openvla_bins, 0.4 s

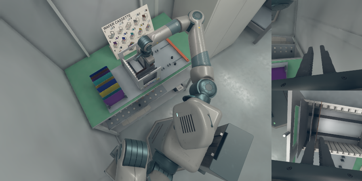R 84 -174 1056, 11 37 92, -53 -76 37, 12. L -84 301 589, -30 51 81, -59 57 -58, 20. Base. Camera 1948, -12 -37 -92

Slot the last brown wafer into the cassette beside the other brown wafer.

111 108 80 128 128 128 24 128 128 128 128 128 128 40 128 128 128
